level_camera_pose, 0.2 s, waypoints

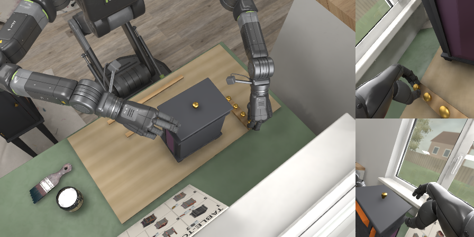R -26 799 362, 61 79 2, 71 -53 -47, 60, tips 15 9 125, 24 84 125, 7 84 126, -10 40 66, -22 39 59. L 282 1067 495, 0 100 0, -12 0 99, 11, tips 15 -33 124, 24 -59 126, 6 -60 125, -10 -41 58, -21 -40 53. Base. Camera 1887, 1 90 43, 100 -1 0
R494700340561579502571447453060t500500500i500500500m500500500r500500500l500500500 L570767374500600500488500599011t500500500i500500500m500500500r500500500l500500500 B500500500

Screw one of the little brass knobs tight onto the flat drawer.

R493700340561579502571447453060 L570763374501600500488500599000t502487496i498508497m500507497
